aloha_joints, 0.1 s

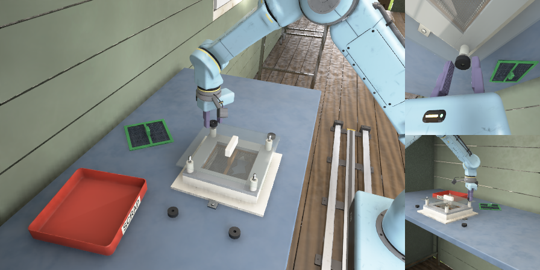R joints 17 42 3 90 -18 57 5, 605 -146 98, 0 0 -100, 55 84 0, 36. Torso joints 489. Base. Camera 337 546 585, 31 -75 -58, -92 -38 0
[0.299, 0.728, 0.058, 1.574, -0.310, 0.988, 0.092, 0.50, 0.489, 0.000, 0.000, 0.000]

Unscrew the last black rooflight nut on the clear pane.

[0.237, 0.747, -0.055, 1.539, -0.215, 1.015, 0.508, 0.50, 0.489, 0.000, 0.000, 0.000]
